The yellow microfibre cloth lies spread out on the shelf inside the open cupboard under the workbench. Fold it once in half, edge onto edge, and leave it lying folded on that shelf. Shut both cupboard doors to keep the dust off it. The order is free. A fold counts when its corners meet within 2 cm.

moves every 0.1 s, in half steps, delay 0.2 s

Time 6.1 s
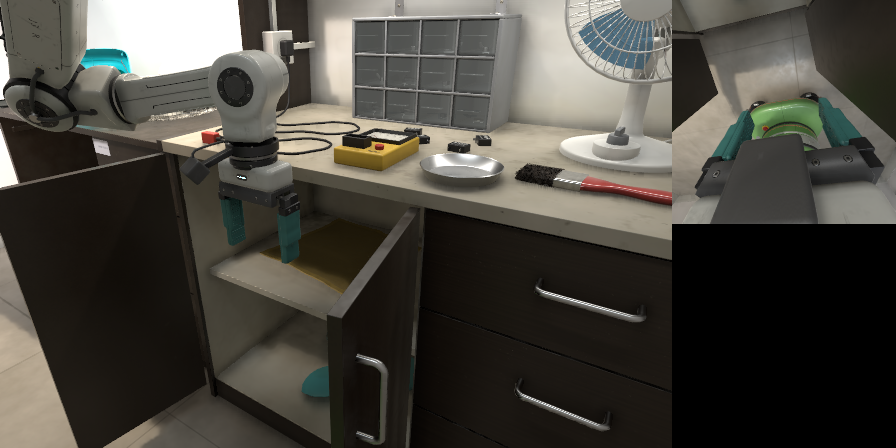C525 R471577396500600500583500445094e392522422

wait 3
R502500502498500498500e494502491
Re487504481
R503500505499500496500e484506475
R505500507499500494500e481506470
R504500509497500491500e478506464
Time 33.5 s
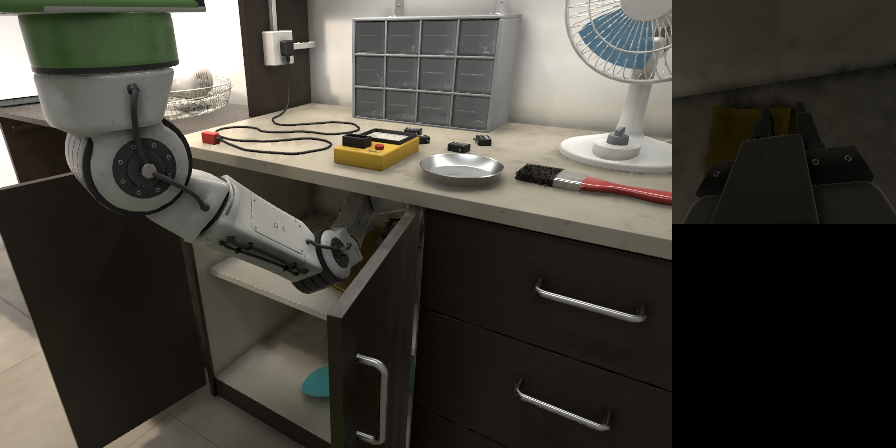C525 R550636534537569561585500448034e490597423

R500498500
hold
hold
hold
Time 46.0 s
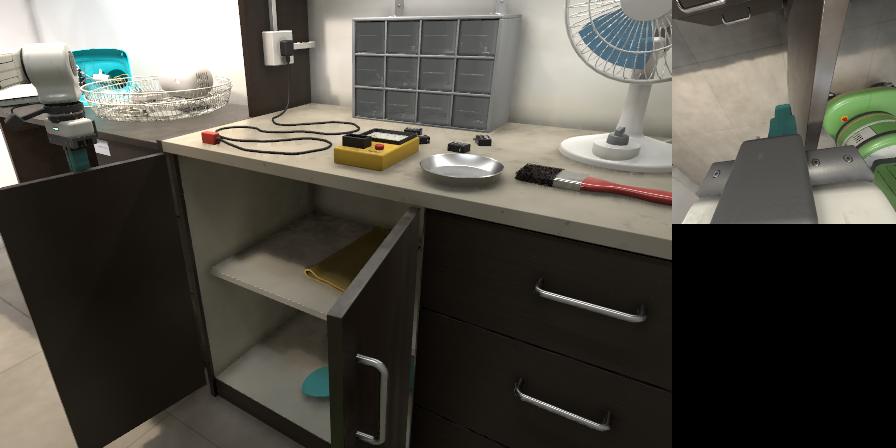C525 R367576470500600501583501445000e383510387

R560502458505500497500e546536447
R563502465505500495500e547532454
R564500471505500495500e546528460
R569500478507500495500
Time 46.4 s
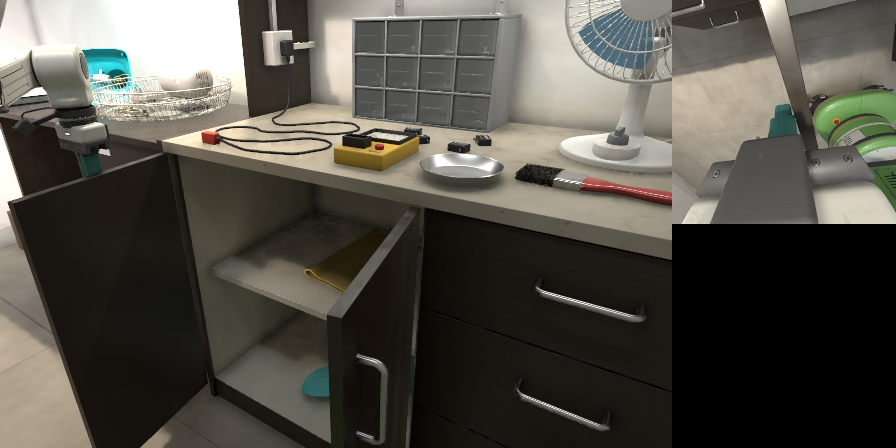C525 R379576461502600503583500445000e392518376

R572500485509500496500
R575500491509500494500
R575500499510500492500
R574500505512500490500
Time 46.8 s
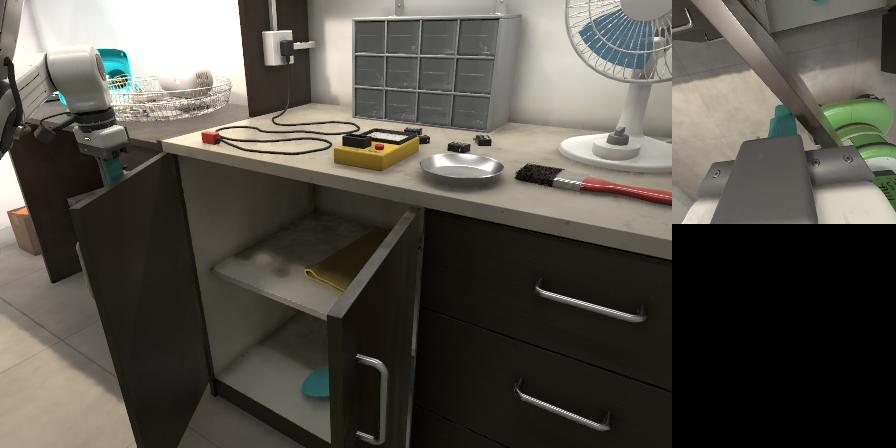C525 R396576457506599510583501445000e401523368

R575500512514500488500
R572500519514500488500
R569500523514500490500
R558500525514500490500
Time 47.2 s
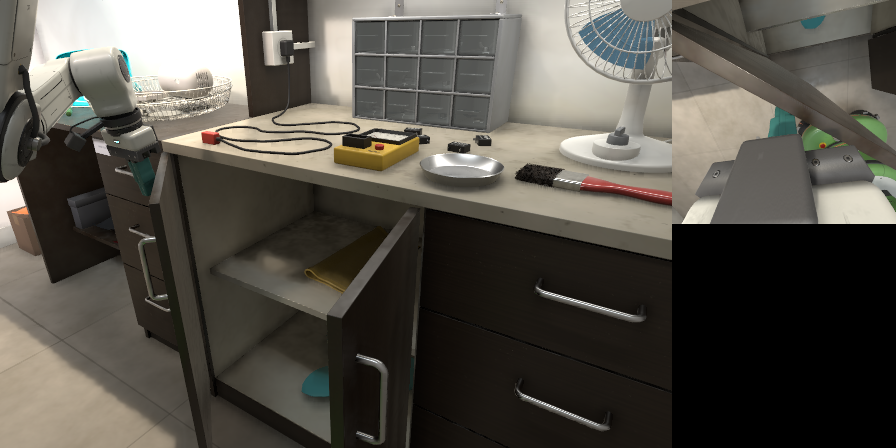C525 R409576459512598518584500445000e407525365

R550500527514500490500
R544500528514500490500
R539498530514500490500
R533498528514500492500
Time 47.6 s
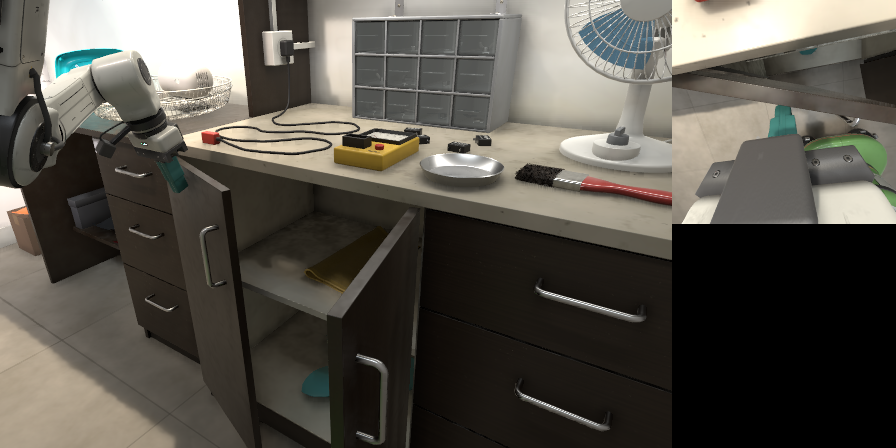C525 R422576465518594528583500445000e411526365

R530500528512500492500
R524500523509500494500
R519498520507500495500
R512498514505500497500
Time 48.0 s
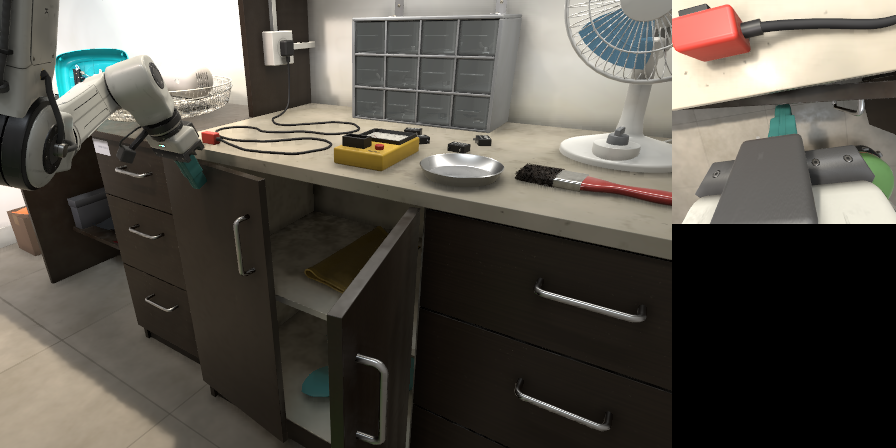C525 R428576470524590536583500445000e413527366

R506500509505502497500
hold
R502500502500500500500
hold
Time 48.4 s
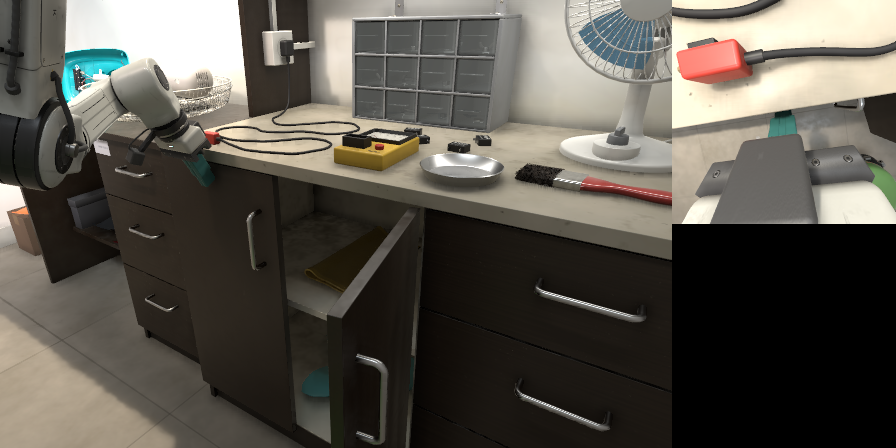C525 R431576473526588539583500444000e414527367

hold
R504496491
R506494477
R511490453
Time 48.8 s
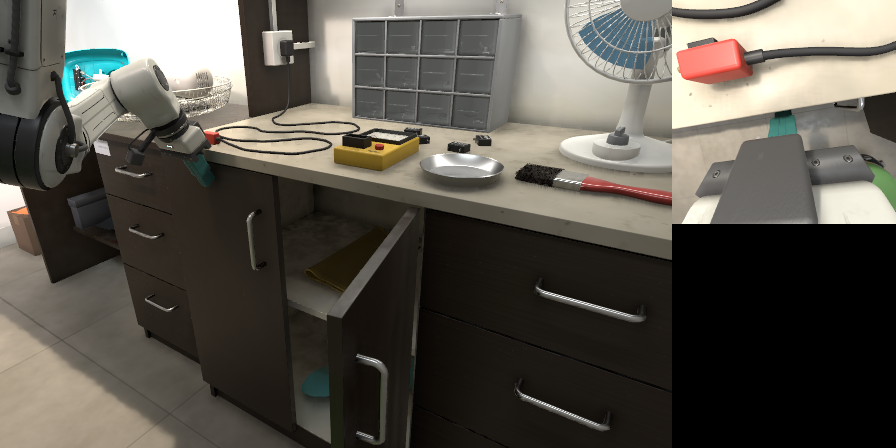C525 R431576473526589539583500445000e414527366

R516486434
R532484423
R547484421498500502500
R563484420496500501500
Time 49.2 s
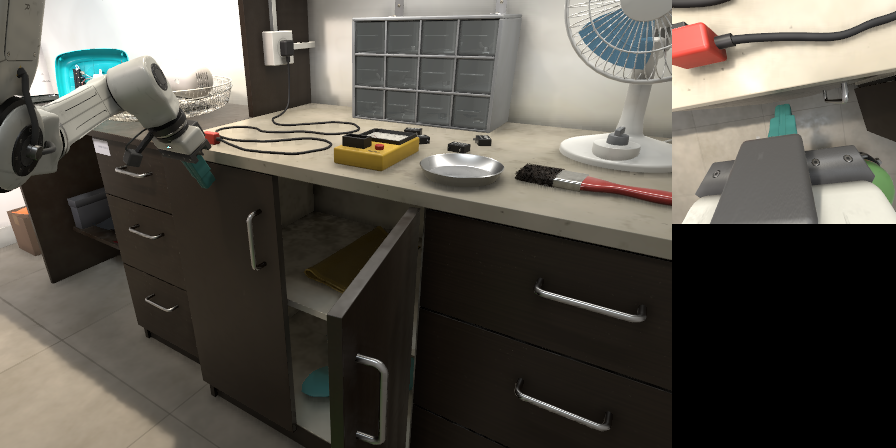C525 R434574462526588539583500445000e406523355

R574482418495500503500
R578482419495500503500
R578484419493502503500
R577484421493502503500
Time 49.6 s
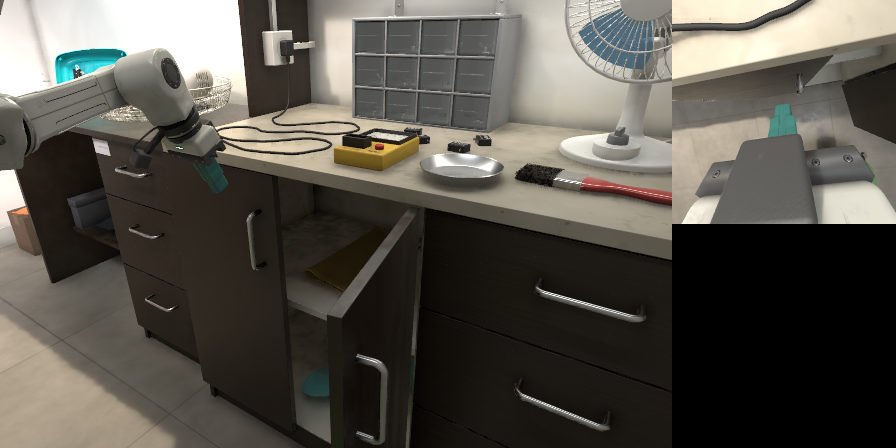C525 R447570445524590537583501445000e403518345

R578484419493500503500
R578484419495500503500
R580484419495500503500
R579484421495500503500
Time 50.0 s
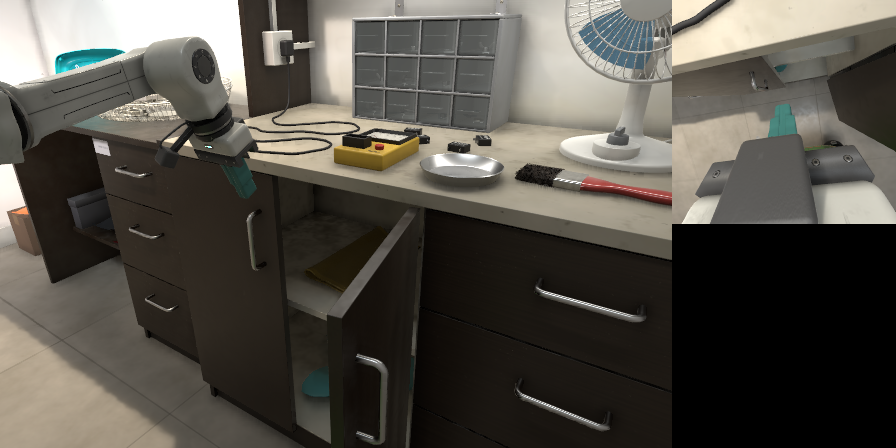C525 R464567428522592533583500445000e404516339

R579482421493500503500
R578482419
R578482419496502501500
R578484419493502503500
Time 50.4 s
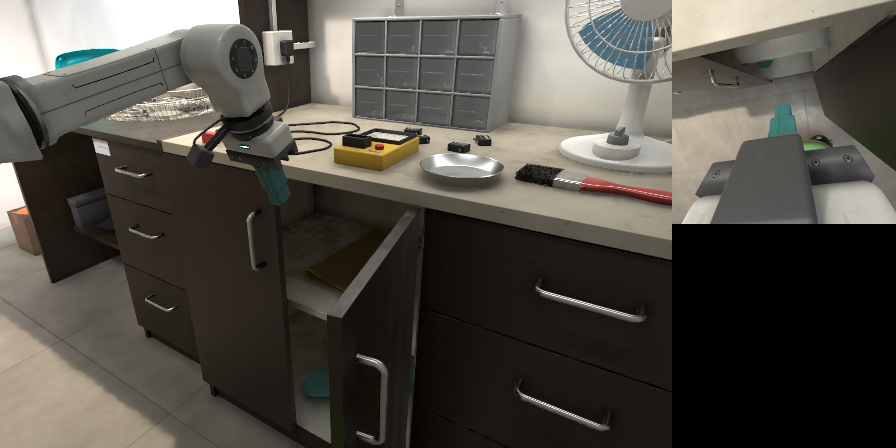C525 R481564412520593531583500445000e407517338

R579484421493500503500
R581484421493500503500e541526532
R583486424495500503500e551530542
R587490433495500503500
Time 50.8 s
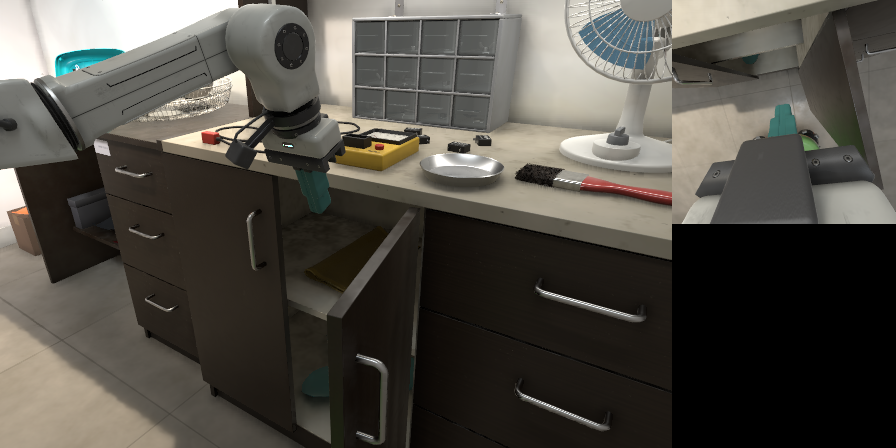C525 R497560395518595527583500445000e414521342

R594496442493500503500
R596500450493500503500
R591508458495502503500
R569524470496502501500
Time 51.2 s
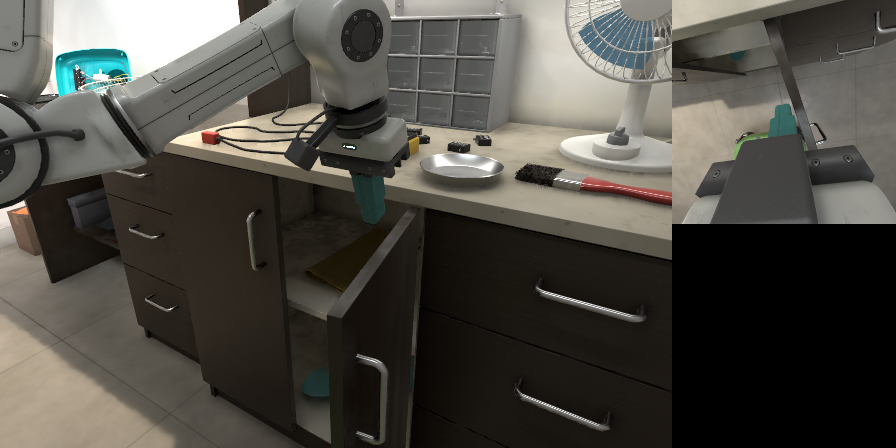C525 R516559381515596524584500445000e430528354

R542542481
R518556489
R505562497498500500500
R498552500
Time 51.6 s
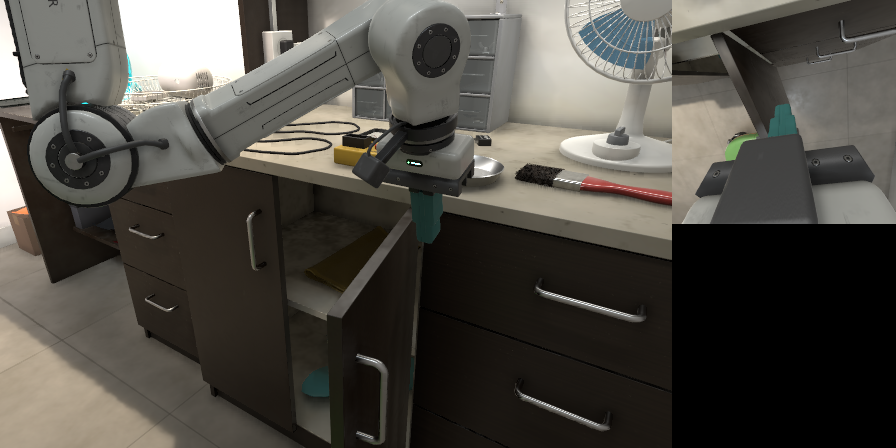C525 R528565375514596522583501445000e438530362

R498534502
R500516500
R500504500
hold
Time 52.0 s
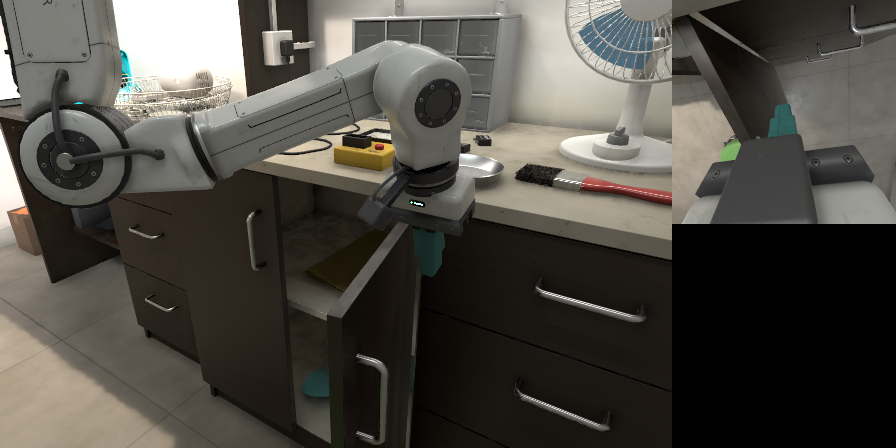C525 R528574375514597522583500445000e436530360

hold
R493500503
R484500507
R472500511
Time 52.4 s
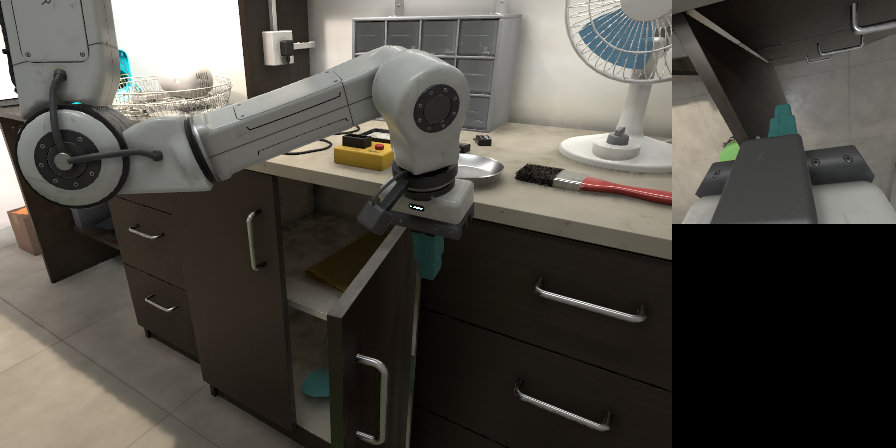C525 R528575376514597522583500445000e436530360

R463500516
R456500518
R451500522
R449502525502500500500
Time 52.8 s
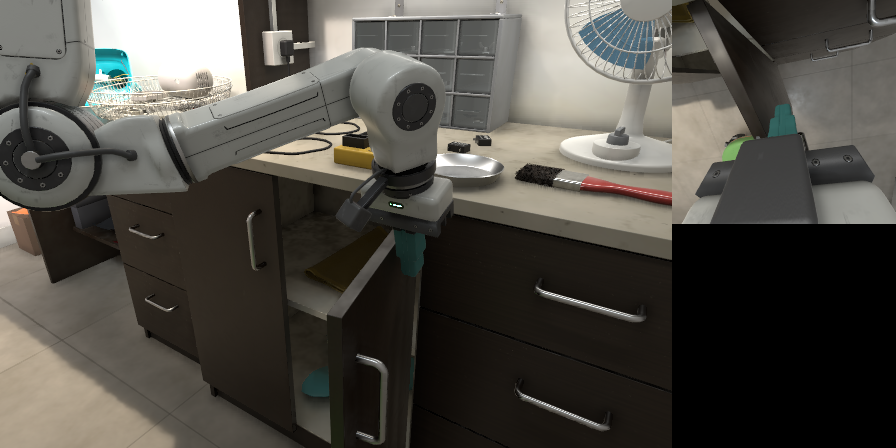C525 R521575378515597521583499444000e429528353

R452502528
R456502531502500498500
R457502533
R463500538504500499500
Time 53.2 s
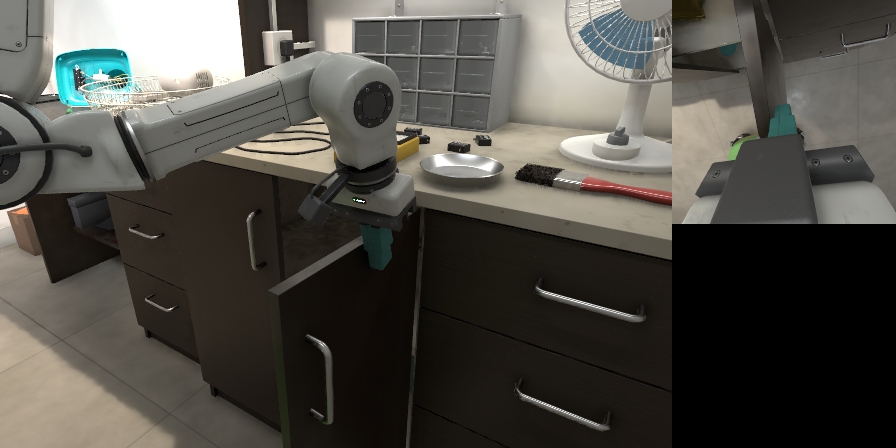C525 R511575384515596522583500444000e421525347

R466502541504500499500
R469502545505500497500
R471502546505500497500
R475500550505500497500
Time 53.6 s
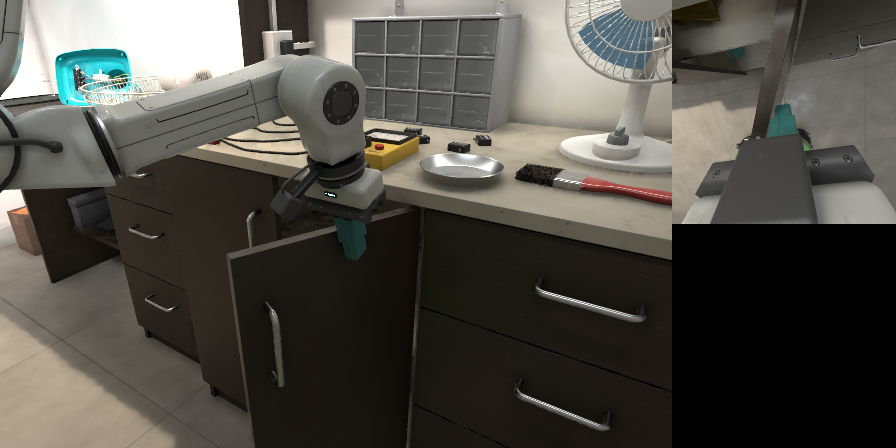C525 R503576394517595525583500444000e416523344

R480500551505498497500
R486502554507498497500
R491502551507500495500
R495502550507500495500
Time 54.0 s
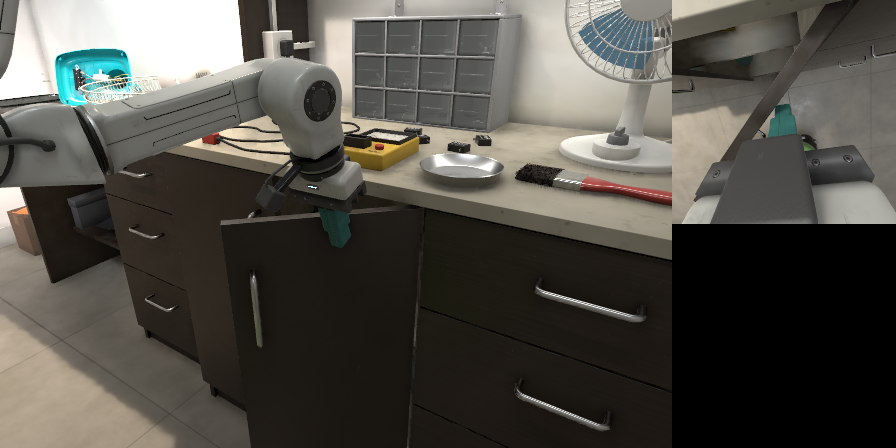C525 R499576403519594528583500445000e415522344

R497500548507500495500
R502500545507500495500
R503500539507500497500
R508500534505500497500
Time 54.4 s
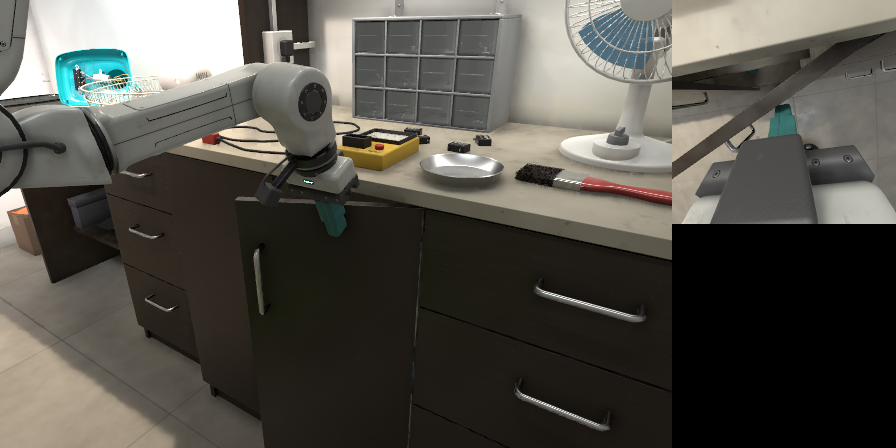C525 R498576413522592533583500445000e416523346

R508500532505500497500
R510500532507500495500
R511500530
R509500526505500497500
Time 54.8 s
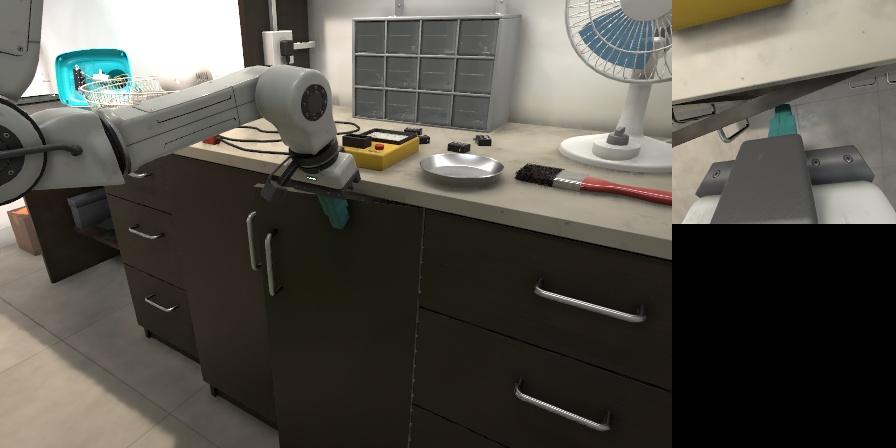C525 R500576421524590536583500445000e418525349

R510498522
R508500514502500498500
R505500507
hold
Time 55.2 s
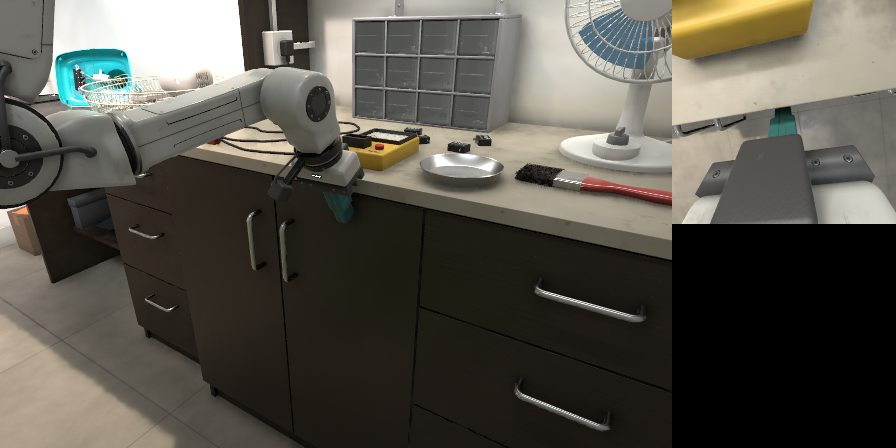C525 R502576425526589538583500445000e420526351

hold
R496496497502500498510
R492492488502500498517
R482486474500500500500
R476478463500500500538
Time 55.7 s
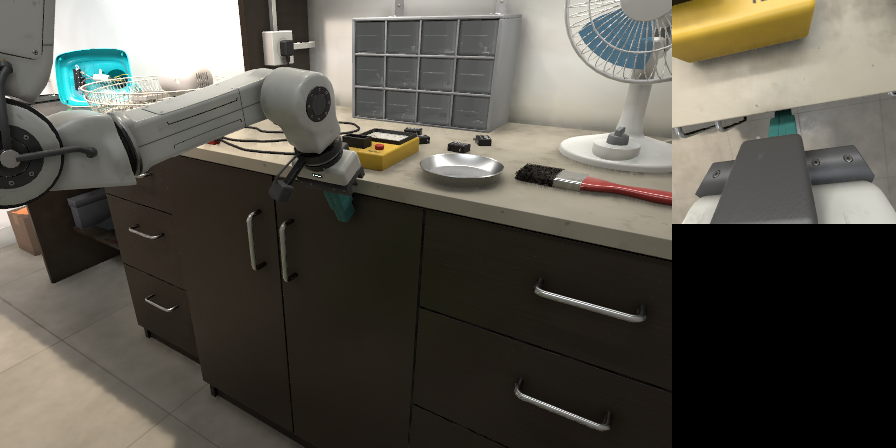C525 R501576424526588539583500445000e419525350

R473470458
R473466458500500500540
R475462461500500500540
R476458463500500500540
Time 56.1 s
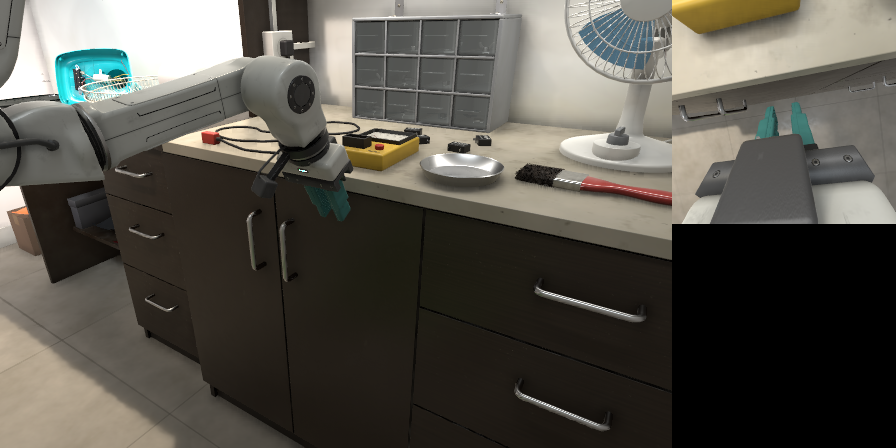C525 R496570416526588539583500445032e413521343

R478458465500500500540
R477460467500500502540
R482470476500500502535
R490482486
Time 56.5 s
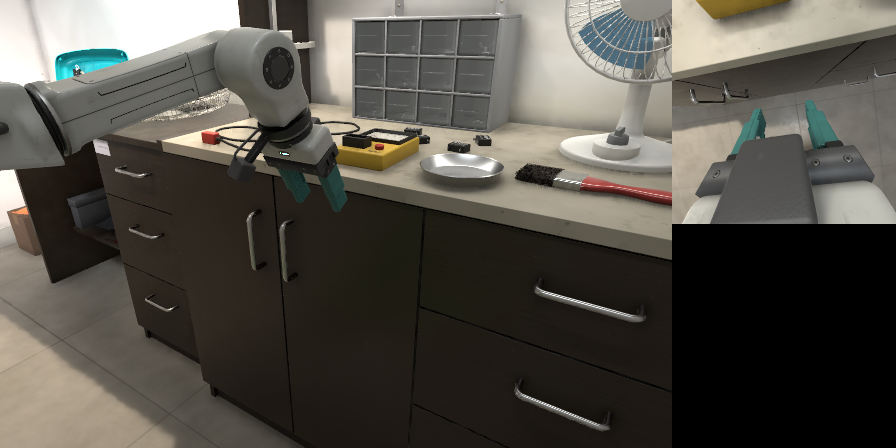C525 R491561409526588539583500445068e408517337

R495492493
hold
hold
hold
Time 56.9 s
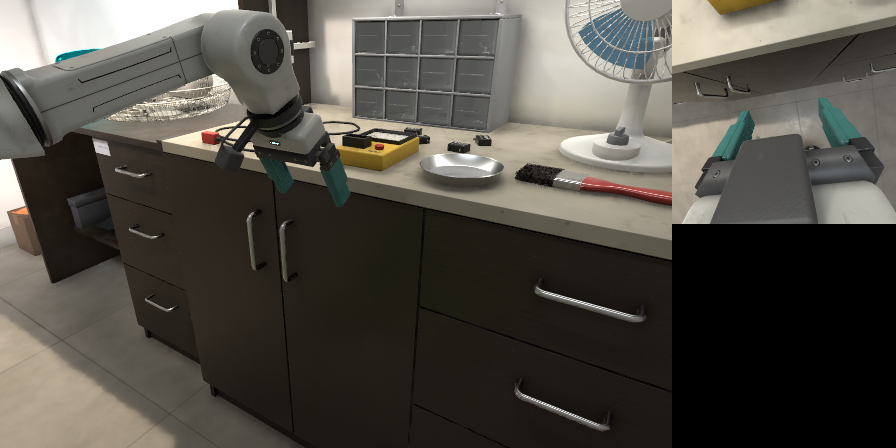C525 R490559407526588539583500445094e406515335

hold
hold
hold
hold
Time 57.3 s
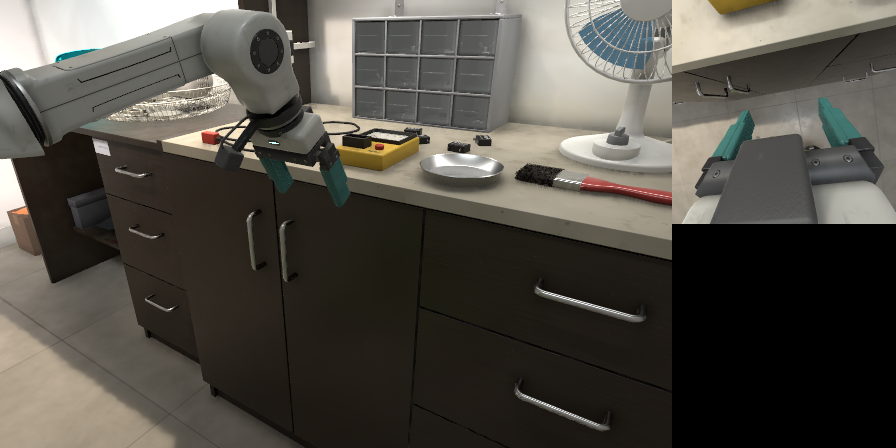C525 R490559407526588539583500445094e406515335

hold
hold
hold
hold
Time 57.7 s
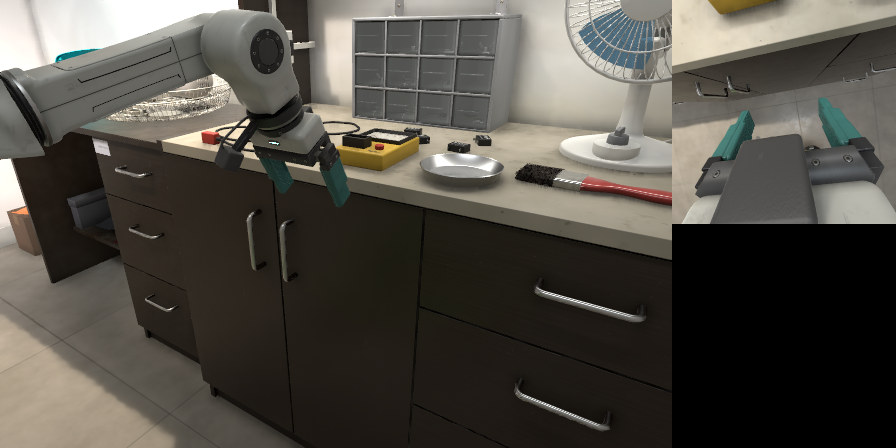C525 R490559407526588539583500445094e406515335

done
